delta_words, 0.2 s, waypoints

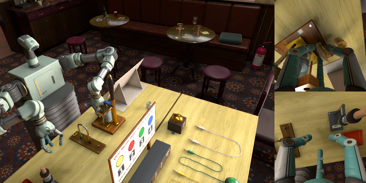R -477 875 718, 25 94 -22, -92 16 -35, 53, tips 0 -34 146, 30 17 147, -30 17 146. L -309 1002 1122, -1 100 5, -86 -3 51, 33, tips 0 25 147, 21 -13 147, -21 -13 146. Base. Camera 1085, -2 59 81, 100 3 0

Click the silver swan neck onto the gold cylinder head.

R right 0 tipaway 0 open 1t500500500i500500500m500500500 L up 1 open 1t500501500i500500500m500500500 B500500500
